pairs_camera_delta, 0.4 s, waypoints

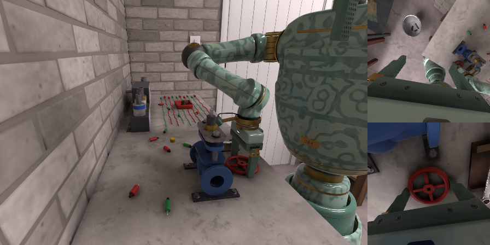R 177 124 585, -1 93 36, -16 -35 92, 99. L 198 -82 155, 0 94 35, -48 -31 82, 110. Base. Camera 334, 0 -94 -35

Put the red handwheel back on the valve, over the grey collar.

R: position x=+0 y=-16 z=-7 rotation rx=-0.1 ry=+0.1 rz=-0.4 grip=-10 | L: position x=+0 y=+0 z=+0 | base forward=+0 left=+0 turn_left=+0.0
